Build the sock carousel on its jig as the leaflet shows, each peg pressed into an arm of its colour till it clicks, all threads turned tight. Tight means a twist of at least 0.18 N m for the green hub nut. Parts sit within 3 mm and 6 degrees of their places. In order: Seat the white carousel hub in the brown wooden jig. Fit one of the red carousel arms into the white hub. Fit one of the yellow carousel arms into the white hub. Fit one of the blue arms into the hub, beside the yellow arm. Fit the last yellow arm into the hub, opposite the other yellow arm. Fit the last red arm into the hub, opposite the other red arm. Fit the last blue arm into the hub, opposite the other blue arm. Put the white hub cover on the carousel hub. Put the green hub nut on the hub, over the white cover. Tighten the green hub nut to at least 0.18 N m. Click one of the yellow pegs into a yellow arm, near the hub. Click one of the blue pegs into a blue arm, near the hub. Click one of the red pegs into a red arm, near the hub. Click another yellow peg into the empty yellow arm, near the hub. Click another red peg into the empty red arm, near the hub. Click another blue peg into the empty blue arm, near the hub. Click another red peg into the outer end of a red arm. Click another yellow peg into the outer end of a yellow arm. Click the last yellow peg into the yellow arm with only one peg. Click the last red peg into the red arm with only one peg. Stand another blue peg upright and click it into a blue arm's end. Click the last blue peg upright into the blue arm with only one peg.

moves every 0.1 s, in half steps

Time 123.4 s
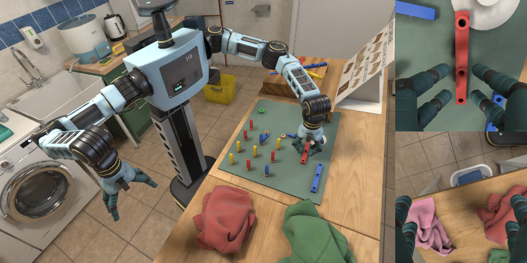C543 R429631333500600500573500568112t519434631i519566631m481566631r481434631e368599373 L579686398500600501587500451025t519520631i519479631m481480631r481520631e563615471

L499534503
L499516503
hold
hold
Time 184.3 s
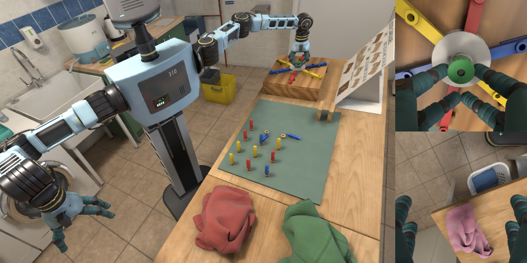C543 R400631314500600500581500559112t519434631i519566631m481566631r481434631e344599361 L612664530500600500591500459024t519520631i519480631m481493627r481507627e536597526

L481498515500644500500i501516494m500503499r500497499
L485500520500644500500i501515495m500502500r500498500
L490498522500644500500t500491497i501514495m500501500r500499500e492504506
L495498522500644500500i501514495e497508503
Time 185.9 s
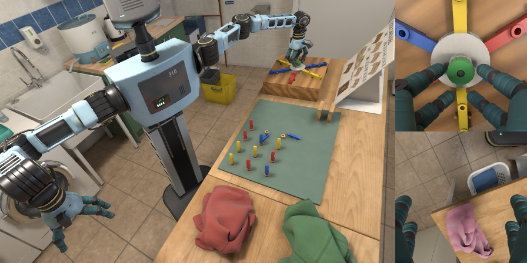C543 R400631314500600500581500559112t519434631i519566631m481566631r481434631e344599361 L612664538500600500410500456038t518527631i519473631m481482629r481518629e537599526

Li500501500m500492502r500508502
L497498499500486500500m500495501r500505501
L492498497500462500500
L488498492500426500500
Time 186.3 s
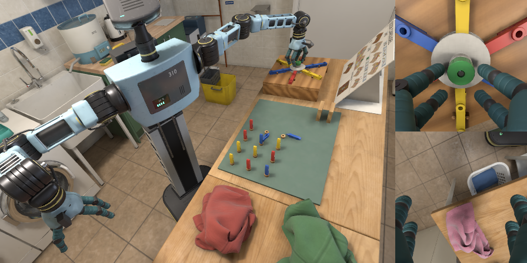C543 R400631314500600500581500559112t519434631i519566631m481566631r481434631e344599361 L611664538500600500414500449037t518527631i519473631m481475631r481525631e537598526

L485498487500394500500
L486498484500372500500e484496514
L487498482500362500500e487498510
L492498477500358500500e490500507
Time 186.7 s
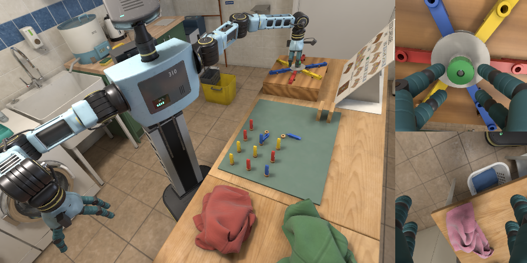C543 R400631314500600500581500559112t519434631i519566631m481566631r481434631e344599361 L609664535500600500466500406037t518527631i519473631m481474631r481526631e534597528

L496500478500356500500e496498502
L503500477500356500500e501498497
L508498479500356500500e510498493
L511498482500356500500e509498491
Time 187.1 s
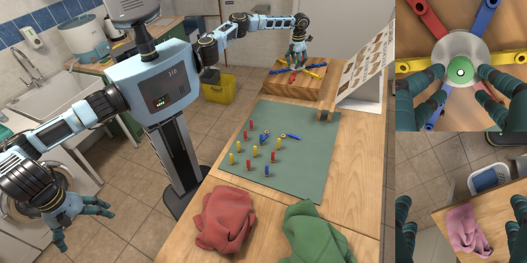C543 R400631314500600500581500559112t519434631i519566631m481566631r481434631e344599361 L610664532500600500548500412037t518527631i519473631m481474631r481526631e534597528

L515498484500356500500
L517500488500356500500
L521500493500356500500
L521498497500356500500e523502483
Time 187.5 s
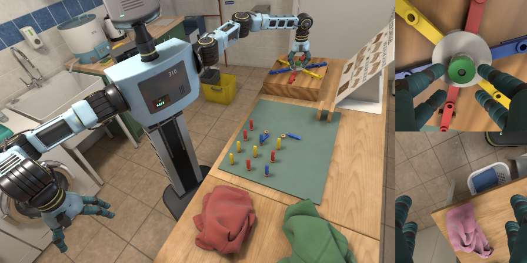C543 R400631314500600500581500559112t519434631i519566631m481566631r481434631e344599361 L613664529500600500598500479037t518527631i519474631m481474631r481526631e538596525

L521498502500356500500e522506481
L520498506502356499500
L518500511502356499500
L516498515502358499500
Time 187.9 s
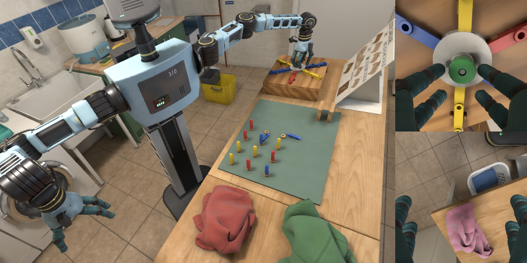C543 R400631314500600500581500559112t519434631i519566631m481566631r481434631e344599361 L617664530500600500580500560037t518527631i519474631m481474631r481526631e541597522

L511498519500358500500
L508498523500358500500
L502498523500356500500e510504493
L498498525502356499500e503504497
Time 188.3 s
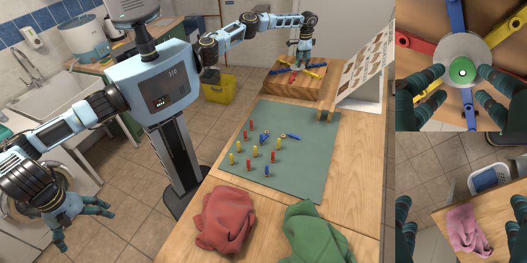C543 R400631314500600500581500559112t519434631i519566631m481566631r481434631e344599361 L618664533500600500508500600037t518527631i519474631m481474631r481526631e544597519

L493498523502356499500e497504503
L488500523500356500500
L484500518500356500500
L482498515500368500500
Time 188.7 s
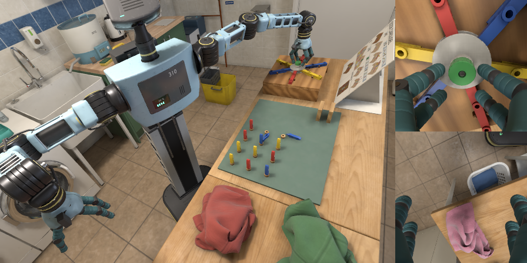C543 R400631314500600500581500559112t519434631i519566631m481566631r481434631e344599361 L617664537500600500430500571037t518527631i519474631m481474631r481526631e544597520

L483498510500388500500
L485498507500422500500
L491498504500456500500
hold
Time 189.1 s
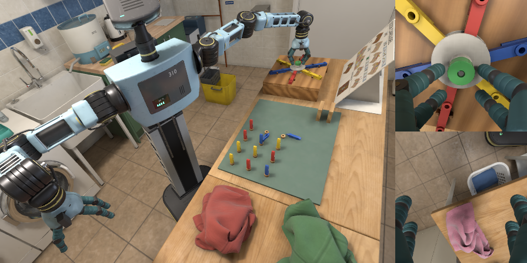C543 R400631314500600500581500559112t519434631i519566631m481566631r481434631e344599361 L615664538500600500403499525037t518527631i519474631m481474631r481526631e542596522

hold
hold
hold
L499498503t500497499i500505499m500504499r500496499
Lt500492498i500512497m500511497r500488497
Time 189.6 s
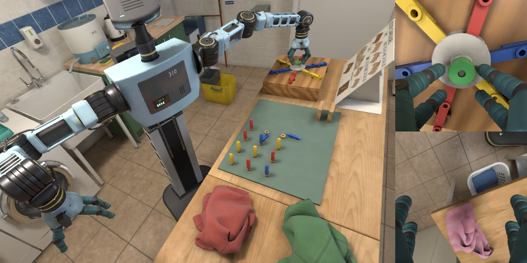C543 R400631314500600500581500559112t519434631i519566631m481566631r481434631e344599361 L615664539500600500403499523035t518526631i519474631m481475631r481526631e542596522

Lt500495500i500505500m500504500r500495500
Lt500497501i500503501m500503501r500497501
Lt500502501i500498501m500501502r500499502
Lt500492498i500513496m500511497r500489497
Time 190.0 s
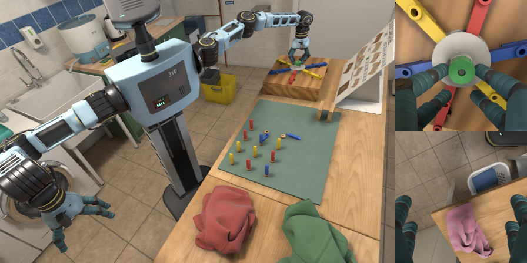C543 R400631314500600500581500559112t519434631i519566631m481566631r481434631e344599361 L615664539500600500403499524027t518522631i519479631m481480631r481519631e542596522

L498500501t500481492i500529486m500527487r500473487
L498500501500504500500t500474487i500539477m500535478r500465477
L502498499500526500500t500478490i500534482m500522487r500478486
L505498498500554500500t500481492i500530485m500514492r500486492
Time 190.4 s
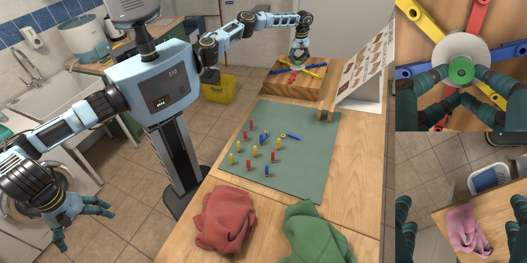C543 R400631314500600500581500559112t519434631i519566631m481566631r481434631e344599361 L615664539500600500404499527022t518520630i519481630m481495625r481505625e542596521

L510498493500592500500t500483494i500528487m500512494r500488494e509510491
L513498490500618500500t500484494i500526488m500510495r500490495
L513498485500636500500t500485494i500525488m500509495
L511498482500642500500t500486495i500524490m500508496r500491496
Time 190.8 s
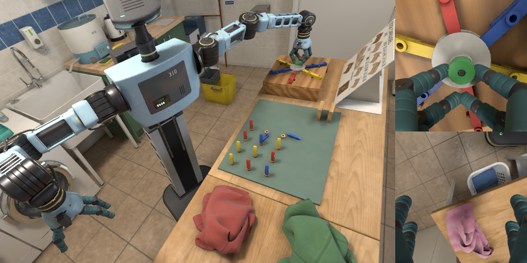C543 R400631314500600500581500559112t519434631i519566631m481566631r481434631e344599361 L618664537500600500438500578023t518520630i519481630m481494626r481505626e544597519

L506498480499644498500i500523490r500492496
L501498478499644498500t500487495m500507496
L496498478500644500500i500522490r500493496e490502511
L490498478500644500500e487502515
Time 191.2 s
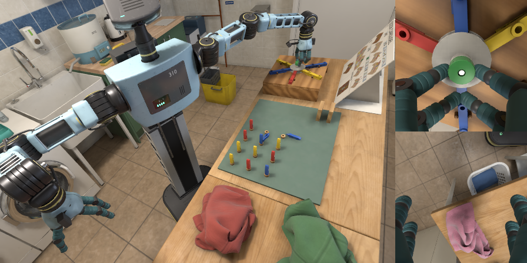C543 R400631314500600500581500559112t519434631i519566631m481566631r481434631e344599361 L619664534500600500508500600023t518520630i519481630m481494626r481506626e544597519

L487498482500644500500e483502516
L484498483500644500500t500486495i500523490m500508496r500492496e481498520
L479498488500644500500t500485494i500524489r500491495e479500521
L476498491500642500500
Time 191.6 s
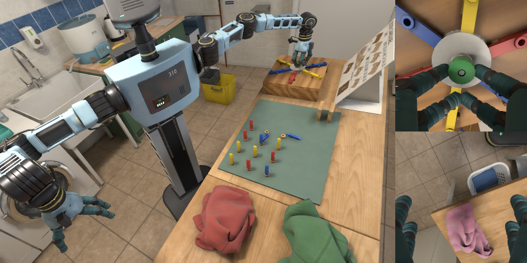C543 R400631314500600500581500559112t519434631i519566631m481566631r481434631e344599361 L616664530500600500586500551023t519520630i519481630m481494626r481506626e541597523

L476498496500642500500
L476498500500644500500i500525489m500509495
L476498505500644500500e478500519
L476498511498644501500i500526488m500510495r500490495e479504516
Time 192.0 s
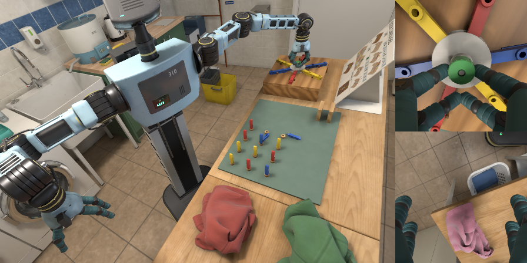C543 R400631314500600500581500559112t519434631i519566631m481566631r481434631e344599361 L612664530500600500595500469023t519520630i519481630m481494626r481505626e537596526

L480498514498644501500e480504514
L483498516500644500500e483502512
L487498519500644500500e491504509
L490498522500644500500
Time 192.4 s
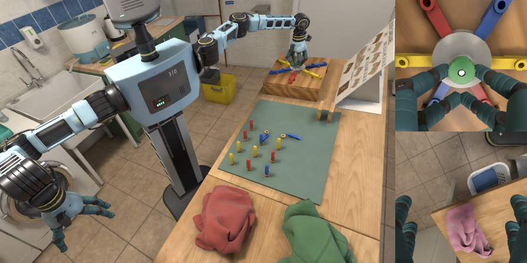C543 R400631314500600500581500559112t519434631i519566631m481566631r481434631e344599361 L609664532500600500539500408023t519520630i519481630m481494626r481505626e534597528

L497498523500644500500
L502498523500644500500
L506498522500644500500e511504495
L509498520500640500500e513508490
